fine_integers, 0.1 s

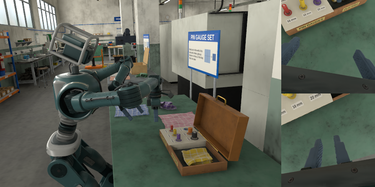R 442 -158 193, 1 1 -100, -16 -99 -1, 24. L 347 -58 188, 53 -42 -74, -63 -78 -2, 110. Base. Camera 218 -1252 634, 13 96 -26, 99 -15 -5
44227,-15818,19286,-31230,2474,-137,2402,34665,-5796,18801,25739,-9249,10064,11000,0,0,0

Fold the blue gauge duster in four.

44235,-15799,19325,-31233,2474,-141,2402,34618,-5808,18830,25738,-9251,10070,11000,-253,2574,8
